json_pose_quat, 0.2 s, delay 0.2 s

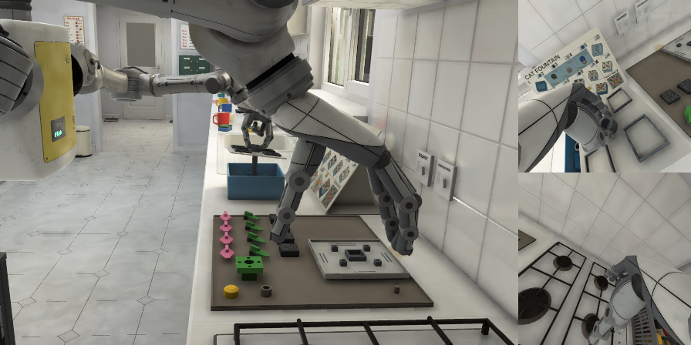R 547 -525 303, 0 0 -100, 98 -18 0, 104, tips 9 -10 133, 25 112 135, 6 113 135, -11 113 131. L 571 479 189, -10 -9 -99, -99 0 10, 22, tips 16 -32 133, 26 -70 135, 7 -69 135, -11 -47 60. Base. Camera 410 -958 479, 12 96 -25, 99 -11 3
{"right": {"position": [0.547, -0.525, 0.303], "rotation": [0.000, 0.767, 0.642, 0.002], "gripper": 0.104, "thumb": [0.009, -0.010, 0.133], "index": [0.025, 0.112, 0.135], "middle": [0.006, 0.113, 0.135], "ring": [-0.011, 0.113, 0.131]}, "left": {"position": [0.571, 0.479, 0.189], "rotation": [0.070, 0.707, -0.704, -0.003], "gripper": 0.022, "thumb": [0.016, -0.032, 0.133], "index": [0.026, -0.070, 0.135], "middle": [0.007, -0.069, 0.135], "ring": [-0.011, -0.047, 0.060]}, "base": [0.000, 0.000, 0.000]}

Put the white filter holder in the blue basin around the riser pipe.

{"right": {"position": [0.547, -0.523, 0.304], "rotation": [0.001, 0.767, 0.642, 0.000], "middle": [0.007, 0.113, 0.135]}, "left": {"position": [0.571, 0.481, 0.189], "rotation": [0.070, 0.707, -0.704, -0.002], "gripper": 0.007, "thumb": [0.018, -0.061, 0.122], "index": [0.023, -0.054, 0.129], "middle": [0.007, -0.056, 0.129], "ring": [-0.011, -0.046, 0.060]}, "base": [0.001, 0.096, -0.019]}
